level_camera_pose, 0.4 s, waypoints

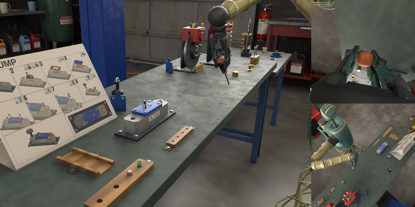R 312 319 1377, 22 92 32, -82 0 57, 32. Camera 453, 0 36 93, 100 0 0
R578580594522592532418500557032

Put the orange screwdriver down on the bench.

R573591587510599514418500557023
